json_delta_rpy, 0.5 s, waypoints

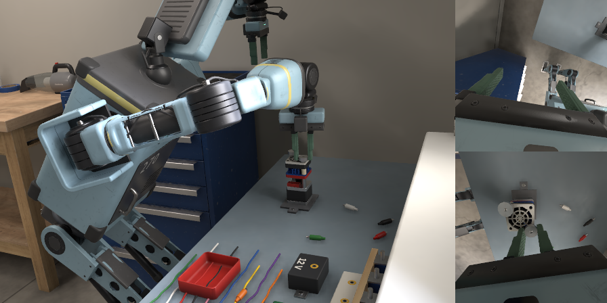R 526 30 148, 0 0 -100, 99 11 0, 25. L 309 417 342, 0 0 -100, 0 -100 0, 110. Base. Camera 783 -1174 599, -34 88 -33, 94 33 -9

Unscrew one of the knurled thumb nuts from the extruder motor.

{"right": {"position": {"x": 0.1, "y": 0.0, "z": 0.8}, "rotation": {"roll": 0.5, "pitch": -0.2, "yaw": 66.1}, "grip": 0.18}, "left": {"position": {"x": -0.2, "y": 0.0, "z": 0.1}}, "base": {"forward": 0.0, "left": -0.1, "turn_left": 0.0}}
